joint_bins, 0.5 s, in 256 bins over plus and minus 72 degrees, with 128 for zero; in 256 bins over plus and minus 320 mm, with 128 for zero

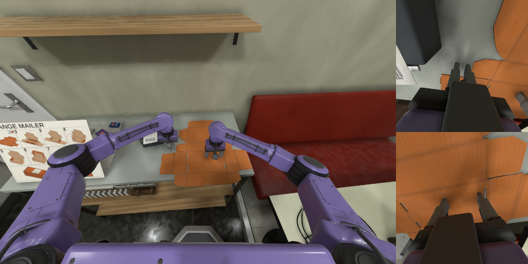R joints 62 27 103 88 -80 -108 89, 509 -85 15, 0 0 -100, 7 -100 0, 69. L joints 74 33 91 79 -73 -96 80, 561 159 21, 0 1 -100, 7 -100 -1, 14. Torso joints 809. Base. Camera 125 0 662, 65 0 -76, 0 -100 0

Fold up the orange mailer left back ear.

128 128 128 128 128 128 128 190 129 125 127 126 128 129 128 38 128 128 128 128
